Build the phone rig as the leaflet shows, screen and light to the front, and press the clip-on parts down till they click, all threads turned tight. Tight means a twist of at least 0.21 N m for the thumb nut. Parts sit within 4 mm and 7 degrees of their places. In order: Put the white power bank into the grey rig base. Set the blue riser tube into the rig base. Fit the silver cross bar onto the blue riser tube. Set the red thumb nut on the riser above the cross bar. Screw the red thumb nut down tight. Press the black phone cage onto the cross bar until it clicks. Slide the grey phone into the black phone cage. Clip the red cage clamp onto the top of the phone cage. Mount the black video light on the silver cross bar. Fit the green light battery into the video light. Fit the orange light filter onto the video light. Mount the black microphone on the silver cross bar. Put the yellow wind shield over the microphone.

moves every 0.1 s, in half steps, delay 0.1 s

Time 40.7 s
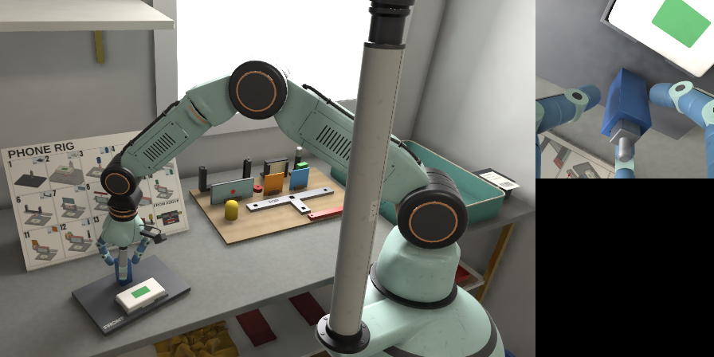C529 R429679456490599505429497430049t500467646i529516647m472516647e503561443

R509406506500502502500i507504500
R519404517499504504500
R540424540500508508500t500499500
R562450560501514513500
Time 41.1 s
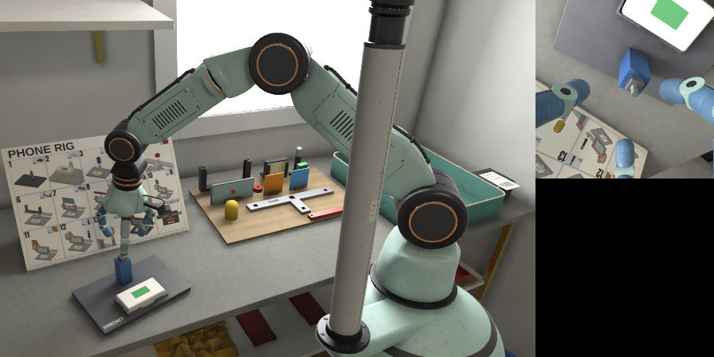C529 R432661459487599506428495431066t500459646i535520647m465521646e509551443

R574478571500518516500
R579496576502518517500
R580506578503518513500
R578510578506518512500
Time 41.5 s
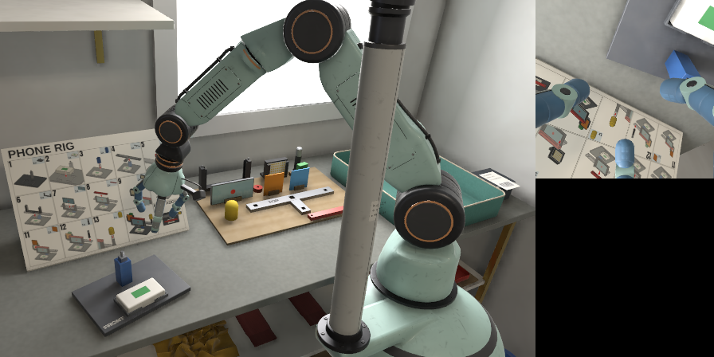C529 R448657475476597509421486441066t500459646i535520647m464521646e524538449

R578512578506518510500
R578510578505520505500
R576510577502520500500
R578512578500518498500
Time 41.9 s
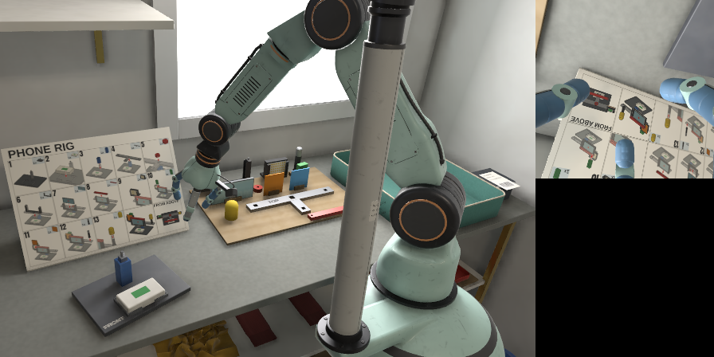C529 R466659492472595516414483452066t500459646i535520647m464521646e533533455

R576510577502518499500
R576508577502518499500
R578510578501520496500
R576510577501520496500
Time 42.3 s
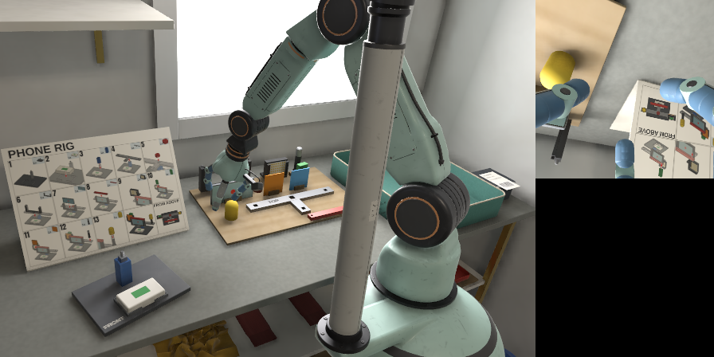C529 R485661511476595521407484466066t500459646i535520647m464521646e541532463

R578510580503518497500
R578510580502518499500
R576510577500520498500
R576510577499520496500
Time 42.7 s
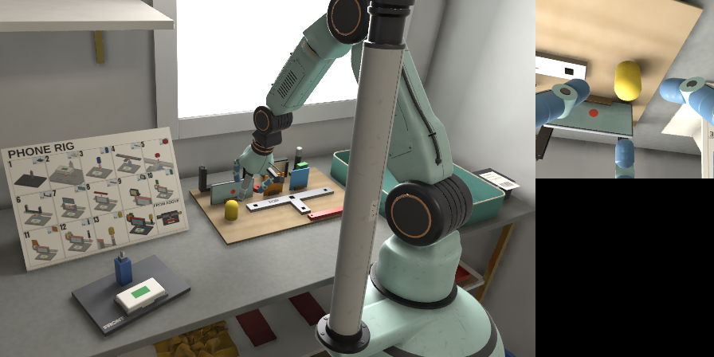C529 R500663526480595524404485478066t500459646i535520647m464521646e546533469

R576508579494518492500
R578508580488518489500
R577510582484520488500
R576514579482520488500
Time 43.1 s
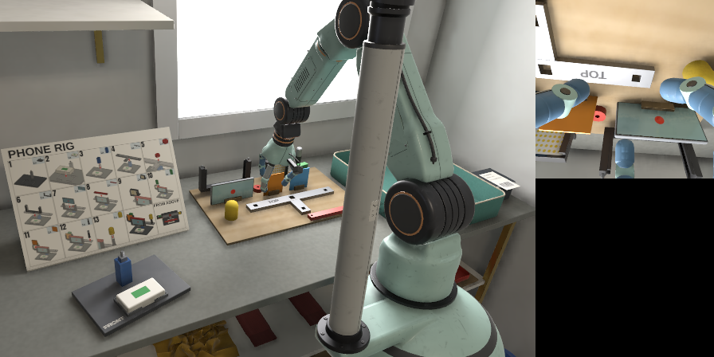C529 R520666545490598518401491495066t500459646i535520647m464521646e553539481

R572522577480518489500
R567536573480516489500
R554558558483514492500
R538574542487510493500
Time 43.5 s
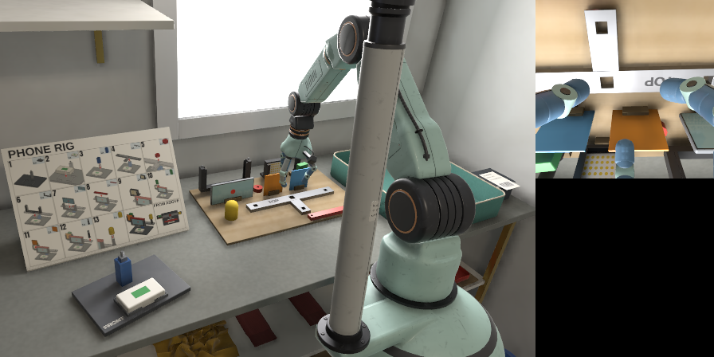C529 R534672559498600505400497507066t500459646i535520647m464521646e556548492

R519570523
R506552508498502500500
R502528500
hold
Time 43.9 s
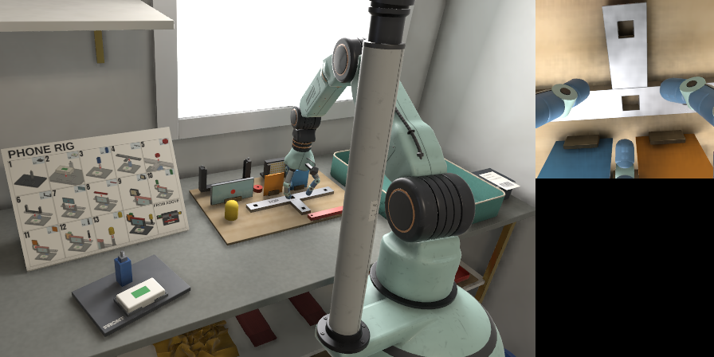C529 R538686562500600500401500511066t500459646i535520647m464521646e556562502

hold
hold
R498516500502500499500
R498530500
R500530498
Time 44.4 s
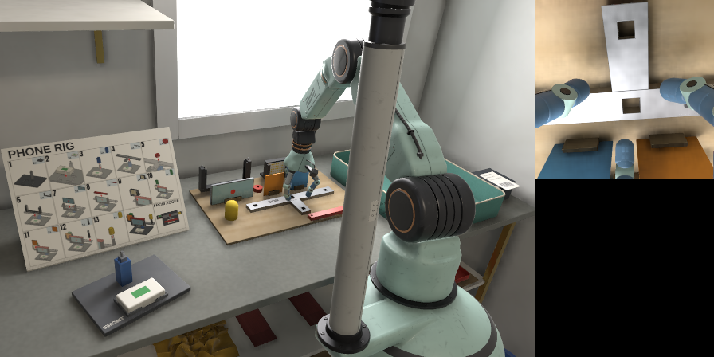C529 R538688562500600501401500511066t500459646i535520647m464521646e556564503

R500522500
R500510500
R500502500
hold
